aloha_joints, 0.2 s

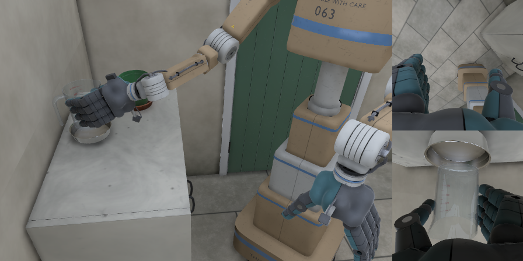R joints 35 21 52 -49 -62 -12, 705 -593 1050, 42 -84 -34, 88 47 -5, 106, tips 0 -71 180, 43 61 183, 14 61 183, -14 61 183, -43 61 183. L joints 48 12 54 14 -100 97, 654 242 991, 0 0 -100, 0 -100 0, 156, tips 0 97 180, 43 -93 183, 14 -93 183, -14 -93 183, -43 -93 183. Torso joints 692. Camera 1211 296 1626, -63 -51 -59, -63 78 0
[0.842, 0.211, 0.941, 0.242, -1.753, 1.686, 1.00, 0.000, 0.097, 0.180, 0.043, -0.093, 0.183, 0.014, -0.093, 0.183, -0.014, -0.093, 0.183, -0.043, -0.093, 0.183, 0.608, 0.360, 0.915, -0.855, -1.074, -0.201, 0.68, 0.000, -0.071, 0.180, 0.043, 0.061, 0.183, 0.014, 0.061, 0.183, -0.014, 0.061, 0.183, -0.043, 0.061, 0.183, 0.692]

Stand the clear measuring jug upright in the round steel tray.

[0.842, 0.211, 0.940, 0.243, -1.752, 1.686, 1.00, 0.000, 0.097, 0.180, 0.043, -0.093, 0.183, 0.014, -0.093, 0.183, -0.014, -0.093, 0.183, -0.043, -0.093, 0.183, 0.609, 0.356, 0.895, -0.867, -1.063, -0.182, 0.58, 0.000, -0.055, 0.181, 0.043, 0.055, 0.183, 0.014, 0.055, 0.183, -0.014, 0.055, 0.183, -0.043, 0.055, 0.183, 0.692]
